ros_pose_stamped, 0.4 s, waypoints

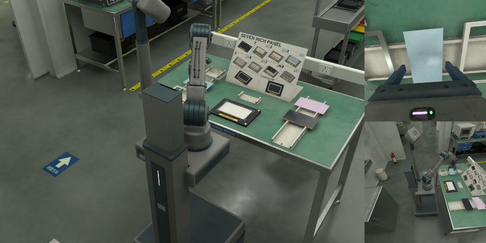R 530 339 45, 0 -1 -100, -100 -4 1, 105. Base. Camera -1066 -863 1218, 62 51 -60, 62 -78 -3
pose: {position: {x: 0.5300, y: 0.3392, z: 0.0455}, orientation: {x: 0.719, y: -0.695, z: 0.003, w: 0.006}}
gripper: {position: 0.1046}
base: {forward: 0.0000, left: 0.0000, turn_left: 0.000}

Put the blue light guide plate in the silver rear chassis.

pose: {position: {x: 0.5285, y: 0.3381, z: 0.0307}, orientation: {x: 0.720, y: -0.694, z: 0.003, w: 0.005}}
